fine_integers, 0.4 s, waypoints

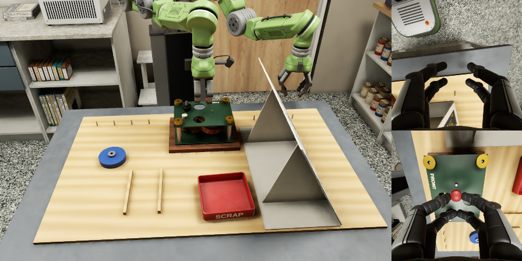R 554 18 156, 0 0 -100, 100 -9 0, 17, tips 18 -17 146, 18 16 146, -18 6 143, -18 -6 143. L 417 381 69, -1 0 -100, 24 97 0, 38, tips 18 27 147, 18 -27 147, -18 -27 147, -18 27 147. Base. Camera 1405 -113 698, -78 10 -61, 14 99 -2
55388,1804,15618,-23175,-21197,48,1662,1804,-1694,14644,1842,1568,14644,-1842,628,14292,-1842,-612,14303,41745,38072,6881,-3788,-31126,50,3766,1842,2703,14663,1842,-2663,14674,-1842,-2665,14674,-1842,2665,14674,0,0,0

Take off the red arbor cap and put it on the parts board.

54916,-7698,16145,-22733,-21676,-16,126,1903,-503,14221,1742,-120,13951,-1842,-34,14011,-1842,65,14031,41715,37985,6948,-3788,-31129,16,3801,1842,2747,14664,1842,-2697,14681,-1842,-2699,14681,-1842,2697,14681,14,-3,0
